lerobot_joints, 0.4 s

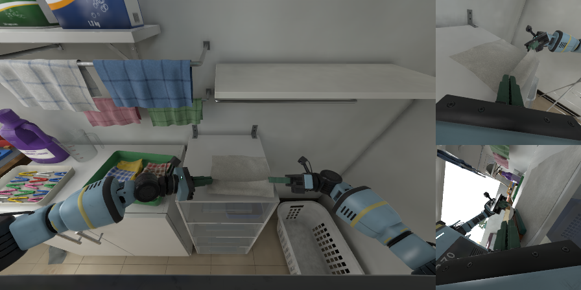R joints 43 45 -37 79 145 -71 134, 467 -205 923, 5 100 0, 57 -3 -82, 2. L joints 63 46 -73 111 81 -17 160, 460 34 929, 34 -88 -35, -92 -39 10, 2. Torso joints 472. Base. Head 0 43. Camera 152 0 1397, 73 0 -68, 0 -100 0
{"right_j1.pos": 42.6, "right_j2.pos": 45.3, "right_j3.pos": -37.5, "right_j4.pos": 78.7, "right_j5.pos": 145.0, "right_j6.pos": -71.0, "right_j7.pos": 134.0, "right_grip.pos": 2, "left_j1.pos": 63.4, "left_j2.pos": 46.4, "left_j3.pos": -73.0, "left_j4.pos": 111.2, "left_j5.pos": 80.6, "left_j6.pos": -17.2, "left_j7.pos": 160.5, "left_grip.pos": 2, "t1.pos": 472.1, "forward.pos": 0.0, "left.pos": 0.0, "turn_left.pos": 0.0, "pan.pos": 0.0, "tilt.pos": 42.9}

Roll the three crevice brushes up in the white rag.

{"right_j1.pos": 45.4, "right_j2.pos": 44.4, "right_j3.pos": -40.8, "right_j4.pos": 74.7, "right_j5.pos": 146.4, "right_j6.pos": -72.4, "right_j7.pos": 145.6, "right_grip.pos": 0, "left_j1.pos": 63.8, "left_j2.pos": 45.4, "left_j3.pos": -72.9, "left_j4.pos": 109.6, "left_j5.pos": 81.0, "left_j6.pos": -19.1, "left_j7.pos": 163.6, "left_grip.pos": 0, "t1.pos": 472.1, "forward.pos": -0.1, "left.pos": 0.1, "turn_left.pos": 0.0, "pan.pos": -0.1, "tilt.pos": 42.9}
